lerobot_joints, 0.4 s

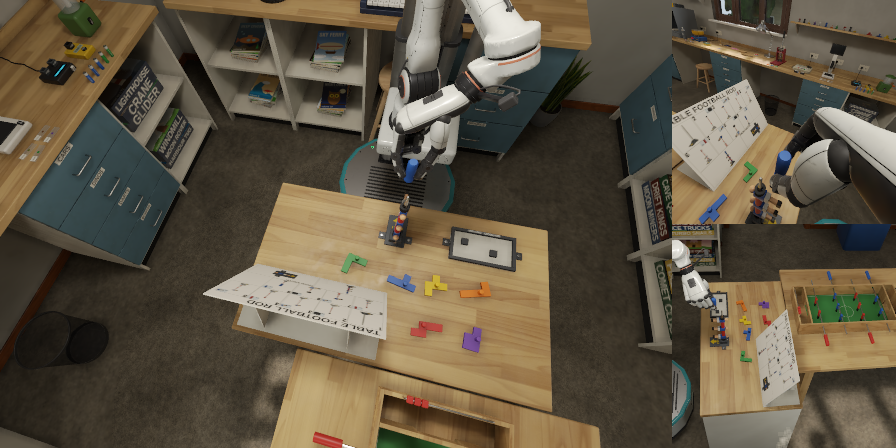R joints -23 -16 107 -74 98 90, 522 12 335, 43 2 -90, 10 -99 3, 6, tips 22 47 176, 22 85 178, 9 64 89, -14 61 80, -31 59 72. Torso joints 386. Base. Camera 947 -27 958, -38 -15 -91, -23 97 -6
{"j1.pos": -23.2, "j2.pos": -16.4, "j3.pos": 107.4, "j4.pos": -74.4, "j5.pos": 97.7, "j6.pos": 89.9, "grip.pos": 4, "thumb_x.pos": 21.8, "thumb_y.pos": 47.0, "thumb_z.pos": 176.5, "index_x.pos": 22.1, "index_y.pos": 84.8, "index_z.pos": 178.0, "middle_x.pos": 9.3, "middle_y.pos": 63.8, "middle_z.pos": 89.2, "ring_x.pos": -14.1, "ring_y.pos": 60.8, "ring_z.pos": 79.7, "little_x.pos": -31.1, "little_y.pos": 59.3, "little_z.pos": 72.3, "t1.pos": 386.1, "forward.pos": 0.0, "left.pos": 0.0, "turn_left.pos": 0.0}

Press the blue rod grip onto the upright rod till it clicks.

{"j1.pos": -23.1, "j2.pos": -11.5, "j3.pos": 104.1, "j4.pos": -73.9, "j5.pos": 96.0, "j6.pos": 91.8, "grip.pos": 0, "thumb_x.pos": 23.4, "thumb_y.pos": 62.1, "thumb_z.pos": 172.3, "index_x.pos": 24.5, "index_y.pos": 70.0, "index_z.pos": 173.2, "middle_x.pos": 9.2, "middle_y.pos": 63.3, "middle_z.pos": 89.7, "ring_x.pos": -14.5, "ring_y.pos": 60.5, "ring_z.pos": 79.9, "little_x.pos": -30.4, "little_y.pos": 58.8, "little_z.pos": 72.8, "t1.pos": 386.1, "forward.pos": 0.0, "left.pos": 0.0, "turn_left.pos": 0.0}
